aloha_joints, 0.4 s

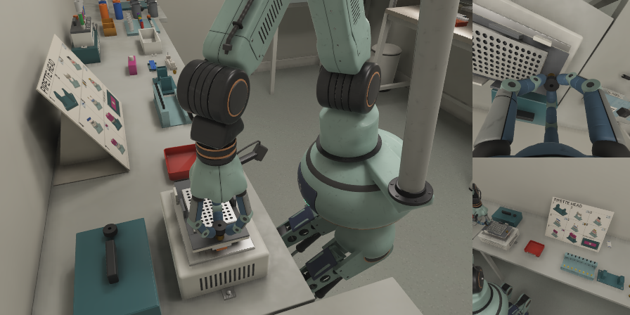R joints -43 12 109 -9 52 -42, 312 298 136, 0 0 -100, -1 100 0, 20, tips 0 -18 147, 16 9 146, -16 9 146. Torso joints 192. Base. Camera 351 721 587, -13 -80 -59, -99 16 0
[-0.755, 0.216, 1.894, -0.161, 0.899, -0.731, 0.14, 0.000, -0.018, 0.147, 0.016, 0.009, 0.146, -0.016, 0.009, 0.146, 0.192, 0.000, 0.000, 0.000]

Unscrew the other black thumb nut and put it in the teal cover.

[-0.756, 0.213, 1.899, -0.166, 0.892, -1.413, 0.04, 0.000, -0.007, 0.142, 0.004, 0.002, 0.140, -0.004, 0.002, 0.140, 0.192, 0.000, 0.000, 0.000]
